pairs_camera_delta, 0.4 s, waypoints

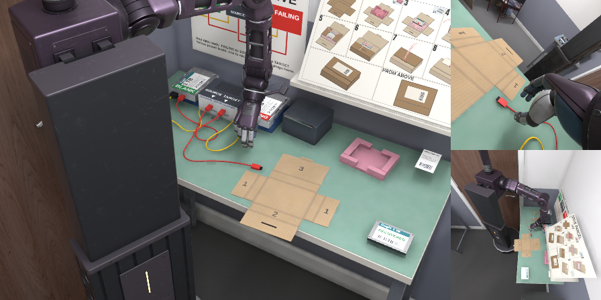R 75 -30 1615, 4 72 70, -37 66 -66, 30, tips 12 18 104, 20 60 105, 5 60 105, -8 34 55, -18 33 50. Base. Camera 1138, -1 -75 -66

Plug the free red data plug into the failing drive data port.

position x=+11 y=+21 z=-9 rotation rx=-2.9 ry=-0.1 rz=+1.8 grip=-1 thumb thumb_x=+0 thumb_y=+0 thumb_z=+0 ring ring_x=+0 ring_y=+0 ring_z=+0 little little_x=+0 little_y=+0 little_z=+0
